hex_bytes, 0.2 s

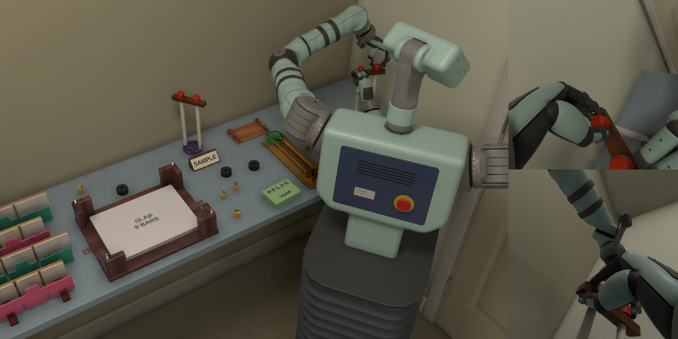R 346 1023 1656, -23 0 97, 0 -100 0, 1, tips 13 29 104, 13 48 106, 6 38 52. L 417 998 1670, -1 100 0, -98 -1 -20, 15, tips 14 -24 104, 20 -52 105, 5 -53 105. Base. Camera 1221, 0 66 75, 100 0 0

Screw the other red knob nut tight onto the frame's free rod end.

800800800800800800FFF8008008008008008008008008007F87F68007F67F2D2AFDE800800800800800800800800800800800800
